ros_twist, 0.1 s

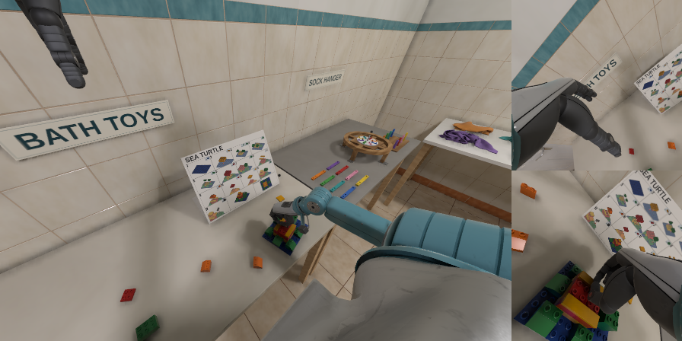R 364 -386 47, 1 0 -100, 97 23 1, 0, tips 18 39 106, 19 51 107, 6 43 74. L 471 -31 599, 0 0 -100, -100 0 0, 96, tips 15 12 123, 21 -106 124, 4 -106 125. Base. Camera 109 -54 635, 61 -50 -62, -63 -77 0

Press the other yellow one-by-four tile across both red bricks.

right_twist: {linear: {x: 0.001, y: 0.000, z: -0.018}, angular: {x: 0.00, y: 0.00, z: 0.00}}
right_gripper: {position: 0.000}
right_thumb: {thumb_x: -0.001, thumb_y: 0.015, thumb_z: -0.005}
right_index: {index_x: 0.000, index_y: 0.000, index_z: 0.000}
right_middle: {middle_x: 0.000, middle_y: 0.000, middle_z: 0.000}
left_twist: {linear: {x: 0.000, y: 0.000, z: 0.000}, angular: {x: 0.00, y: 0.00, z: 0.00}}
left_gripper: {position: 0.096}
left_thumb: {thumb_x: 0.000, thumb_y: 0.000, thumb_z: 0.000}
left_index: {index_x: 0.000, index_y: 0.000, index_z: 0.000}
left_middle: {middle_x: 0.000, middle_y: 0.000, middle_z: 0.000}
cmd_vel: {linear: {x: 0.000, y: 0.000}, angular: {z: 0.00}}
